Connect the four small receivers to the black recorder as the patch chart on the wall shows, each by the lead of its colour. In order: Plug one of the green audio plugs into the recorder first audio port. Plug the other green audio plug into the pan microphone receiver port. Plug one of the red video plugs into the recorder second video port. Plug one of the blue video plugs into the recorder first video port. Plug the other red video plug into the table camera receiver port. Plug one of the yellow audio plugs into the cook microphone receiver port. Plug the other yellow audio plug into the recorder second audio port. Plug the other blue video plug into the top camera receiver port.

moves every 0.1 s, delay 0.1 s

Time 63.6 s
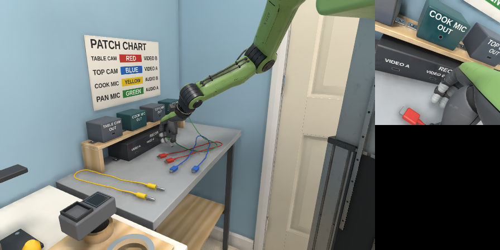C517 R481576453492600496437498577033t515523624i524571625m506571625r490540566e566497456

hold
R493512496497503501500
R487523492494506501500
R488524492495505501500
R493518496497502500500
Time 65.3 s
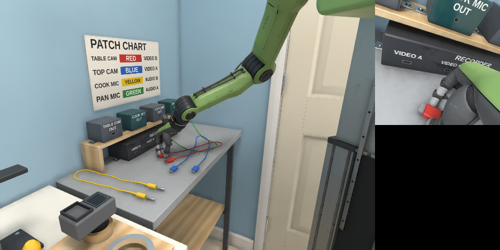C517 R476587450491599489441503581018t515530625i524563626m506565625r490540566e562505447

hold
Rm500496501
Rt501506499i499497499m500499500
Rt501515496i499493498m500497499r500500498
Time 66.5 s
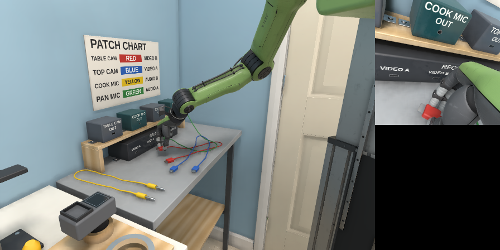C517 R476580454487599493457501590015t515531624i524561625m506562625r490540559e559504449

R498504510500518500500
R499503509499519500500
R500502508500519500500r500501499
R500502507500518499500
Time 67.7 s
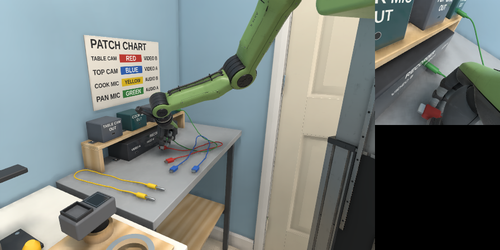C517 R476583461487599504539501592015t515531624i524561625m507562625r490543556e541509435

R502499499501506499500
hold
hold
R500500500500500500500
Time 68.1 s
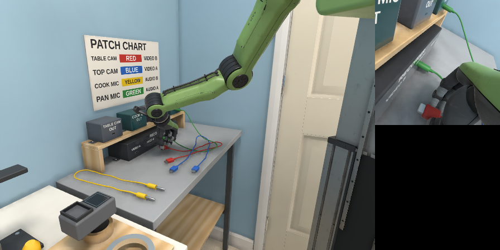C517 R477583461489599506547500588015t515531624i524561625m507562625r490543556e540509435

R496500502500501501500
R490500505500502502500
R487500507500502502500
R487499507
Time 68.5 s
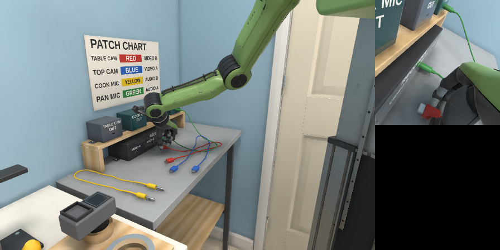C517 R475583462487599506548501588015t515531624i524561625m507562625r490543556e538508434

R488499506499500501500
R491499505
R494499503
hold
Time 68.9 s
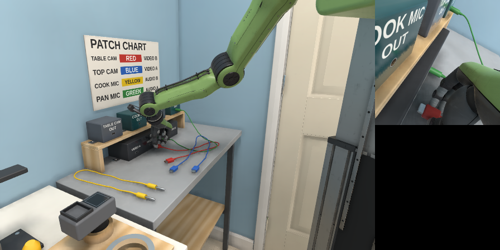C517 R470583465486599505549502587015t515531624i524561625m507562625r490543556e532506433

hold
hold
R498500501
R496500503500499501500
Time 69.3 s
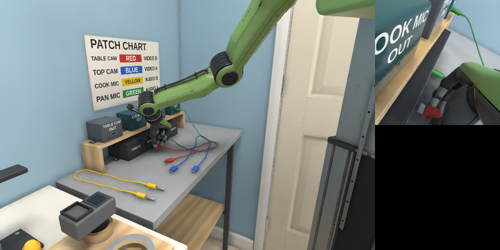C517 R469583465486599505549503587015t515531624i524561625m507562625r490543556e531506433

R495500503
R496500502500500500500
R496500502t502515496m499492497
R495500502500500500500
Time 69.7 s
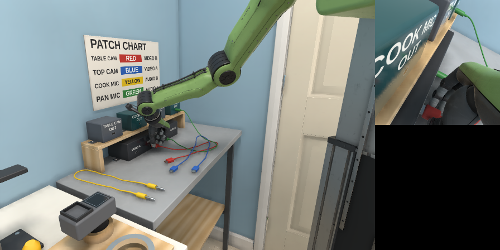C517 R467583466485599504548503587015t514531624i524561625m507562625r490543556e530505432

R495499502
R495499503500500500500t504518494m499491496
Rt504520493i499490497
R496499501500500501500t505522492i498490497m500489495
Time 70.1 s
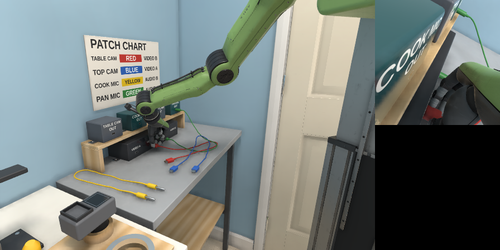C517 R466583467486599504548504587015t513531624i524560625m505562625r490543556e528505432

hold
Rt506522493
R496500501
R495500502
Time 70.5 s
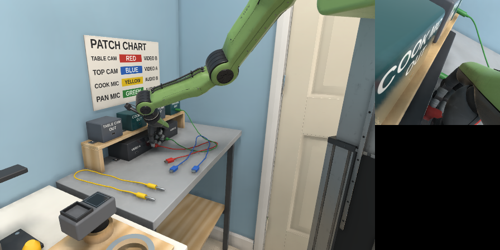C517 R466583467485599504548504587014t513531624i523560625m507561625r490543556e528505432

R493500503
R492500503499500501500
R492500503t508522492
R493500504
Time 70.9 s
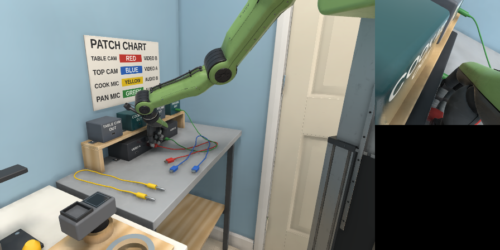C517 R465583468485599503549505587013t512532624i523560625m507561624r490543556e526504431

R494500503
hold
hold
R498500500
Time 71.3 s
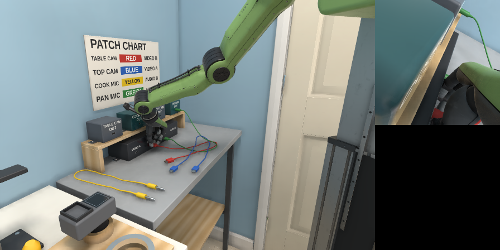C517 R464583468485599503549505587014t513531624i523560625m507560624r490543556e525503431

R501499498501499500500t506517495i500493498m499493497
R502499498t502506499i500497499m500497499
Rt498499500i499500500m500501500
Rt498498500i499502500m500502500
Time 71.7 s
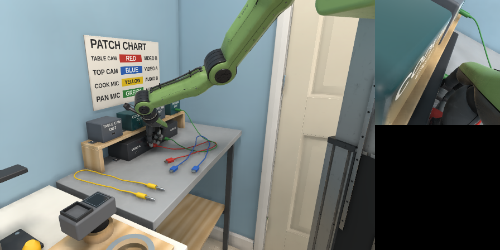C517 R465583468485599503548504588016t515530625i523561626m507561625r490543556e527504432

Rt498497500i499503500m500503500
Rt499497500i500504500m500504500
R500500500t500497499i501505499m500504500r500498504
Rt501498500i501504500r500497506
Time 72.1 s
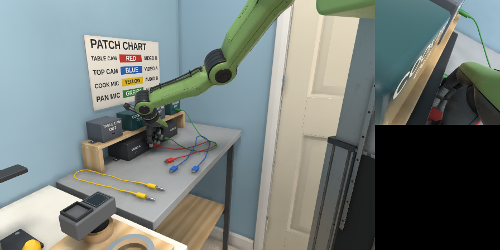C517 R465583467485599503548504588024t513526624i523565625m507566625r490542556e527504432

Rt502499500m500502501r500498508
hold
R501500499r500500504
R506502496
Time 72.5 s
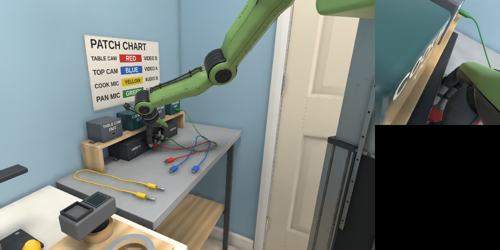C517 R465583467485599503548504588028t515525624i523568626m507568626r490540564e527504432

R513504492501499500500r500500502
R516504491
R516503492501499499500
R509502495
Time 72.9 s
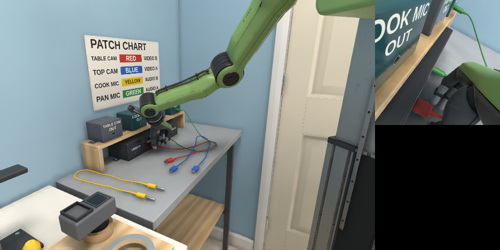C517 R471584464486599505547503588028t515525624i523568626m507568626r490540566e534507433

hold
R499501499
Rt500505500i500495500m499495500
Ri500494500m499494500
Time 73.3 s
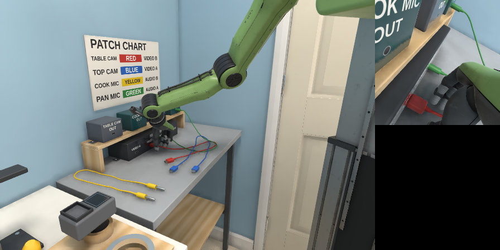C517 R472585464486599504547503588026t515526624i523567626m507567626r490540566e535507433

Rt500505500i500494500m500494500
Rt500505500i500494500m500494500
Rt500504500i500494500m500494500
Rt500505500i500494500m500494500
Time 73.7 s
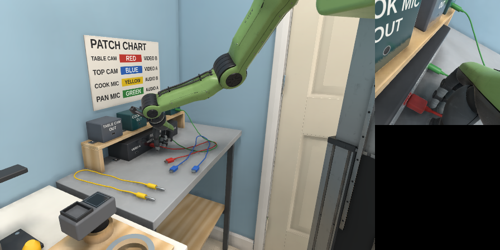C517 R472585464486599504547503588011t515532625i523559626m506559626r490540566e535507433

Rt500505500i500494500m500494500
Rt500505500i500494500m500494500
Rt500505500i500495500
Rt500505500i500493499m500494500
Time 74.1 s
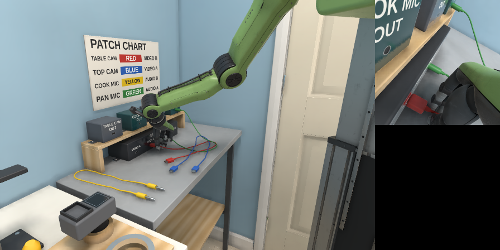C517 R472585464486599504547503588000t515537625i524553626m506552626r490540566e535507433

Rt500506500i500497499m500494499
Rt500508499
Rt501509497i498494498m500496497
R498499501t502517493i497489496m499492495r500500497
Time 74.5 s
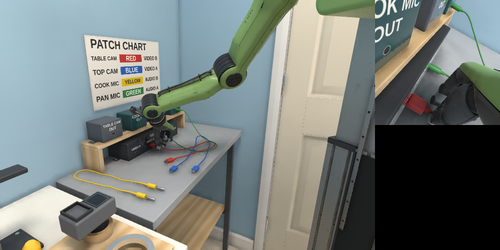C517 R472585464486599504547503588000t515539626i524553626m507550627r490540566e535507433

R497499502t503525489i496485494m498488493
R495499502t503525489i496485494m498488493r500500497
R493499502r500500497
R492499503500500501500i495488495r500500497
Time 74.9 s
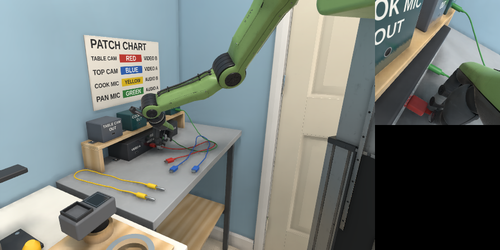C517 R472585465487599504547503588000t515541624i526550626m507548625r490540563e533507433

R489498503r500500497
Rr500500497
R491498502500499501500
R491498502r500501497
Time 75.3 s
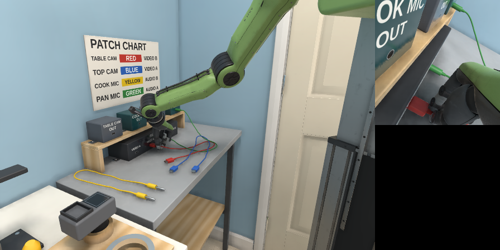C517 R471585465487599504547503588000t514541624i524550626m506547624r490540559e532507432

hold
R492498501
R495497499t503514494i498495497m500498497r500500502
R499497497t501496499i500508500m501513500r500499506
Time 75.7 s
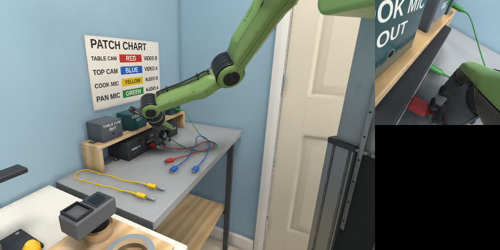C517 R471585465487599504547503588000t514541624i524551626m506548624r490541557e533507433

Rt501483500i500518501m501522502
R500497499501500500500t501480501i501520499m500523502r500499506
R505488498502499500500t501483501i500519499r500500504
R509481497504497500500t500493500i499509498m500505499r500500503
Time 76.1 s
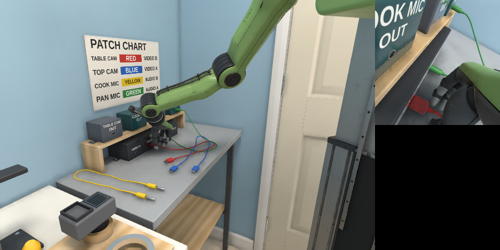C517 R471582463486599506546501589032t515523625i525570626m506571625r490540565e536507434

R509480500503491500500t500499500i499501500
R507484503503485500500m500499500
R505489503502482499500
R503491501502482499500
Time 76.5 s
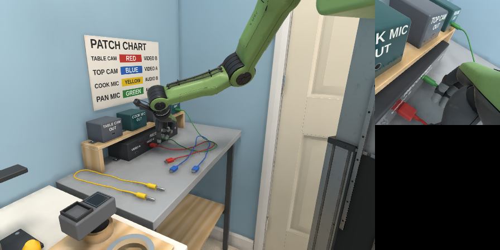C517 R475575464485599507528497596034t515522624i524572626m506571625r490540566e545506442

R502491499501482499500i500499500
R503491498502482499500
R503491496501482499500
R504491493501482499500
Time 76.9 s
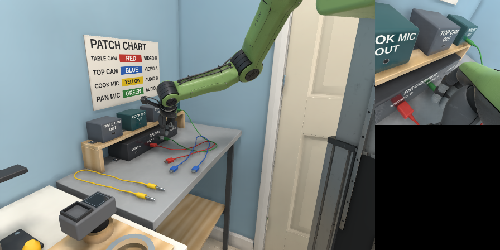C517 R476571464485599505501495600033t515522625i524571626m506571625r490540566e553503449

R505491491501482498500
R506492489501482498500
R506492488501482498500
R507492486501482497500
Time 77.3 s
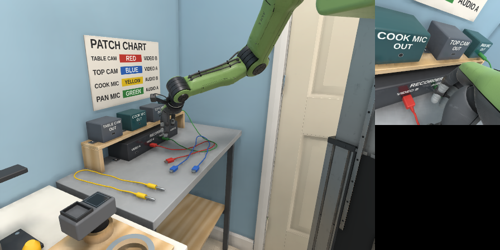C517 R478567459486599504474493596033t515522625i524571626m506571625r490540566e559498455

R508492484501482497500
R509492483501482497500
R511493482501482497500
R511493480500482497500
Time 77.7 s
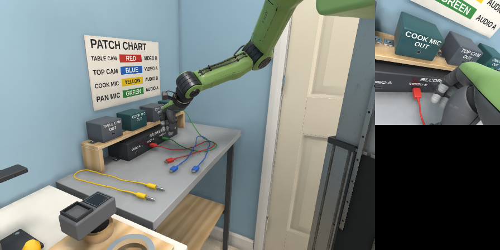C517 R483563452490600502448493585033t515522625i524571626m506571625r490540566e564493460

R512493479500482497500
R514492478500482497500
R516492476499482497500
R516493476499482497500
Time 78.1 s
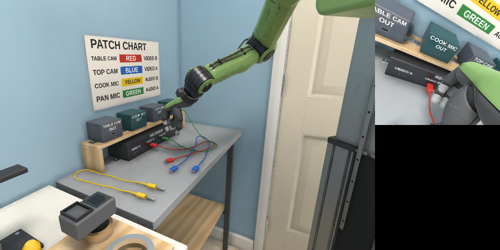C517 R488560444494600501429495570033t515522625i524571626m506571625r490540566e567488464

R518493475499482497500
R518493476499484497500
R512496485500490498500
hold
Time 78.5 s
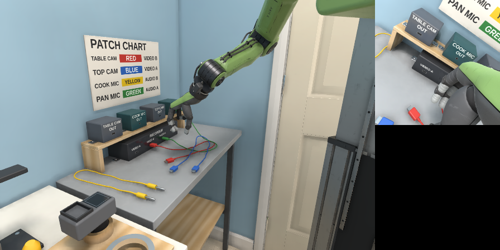C517 R495557434499600499413499550033t515522625i524571626m506571625r490540566e570482468

R501500499
hold
R500501500
R500505500e500504500
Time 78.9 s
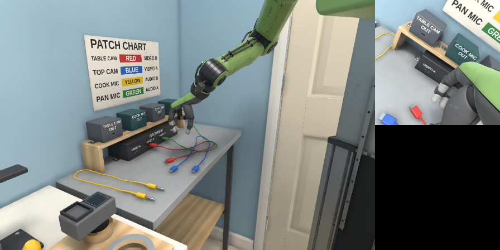C517 R495557434499600499413499550033t515522625i524571626m506571625r490540566e570481468

R500512499e500512501
R500520499e500519500
R500525500e502525499
R501528500e503527497
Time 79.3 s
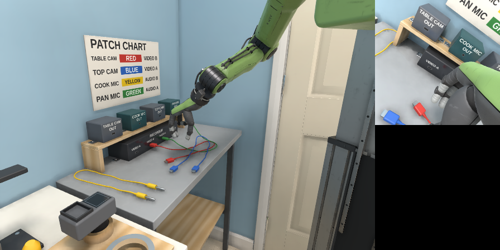C517 R495565434499600499413500550033t515522625i524571626m506571625r490540566e571490467

R501526499e503526497
R500523499e501522499
R500518500e498517503
R500511500e497509505
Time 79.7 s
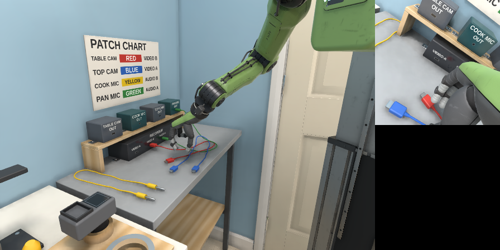C517 R495575433499600499413500550033t515522625i524571626m506571625r490540566e571500467

Re499503502
hold
hold
R500500500
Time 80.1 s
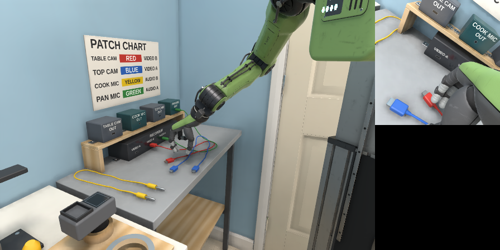C517 R495576433499600499413499550033t515522625i524571626m506571625r490540566e570501468

hold
B500500504
B500500513
B500500521
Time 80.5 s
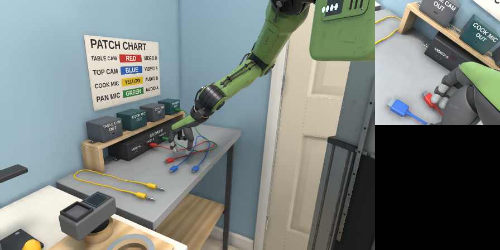C517 R494576432499600499412499548033t515522625i524571626m506571625r490540566e569501468

B500500519
hold
hold
hold
